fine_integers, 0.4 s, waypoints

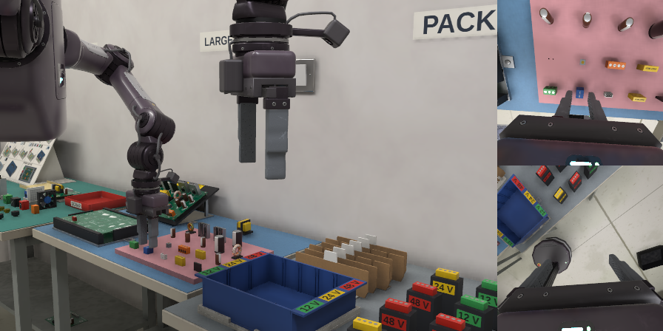R 389 -424 322, 0 0 -100, 0 -100 0, 110. L 292 239 31, 0 0 -100, 54 -84 0, 30. Base. Camera 230 -999 409, 24 96 -16, 97 -24 0
38859,-42442,32200,-31408,-2,22,11000,29179,23886,3111,30098,8823,2,2987,0,0,0

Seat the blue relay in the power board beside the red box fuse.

38900,-42439,32176,-31412,-1,10,11000,29322,24054,1681,30083,8963,-45,987,-5,-5,-2
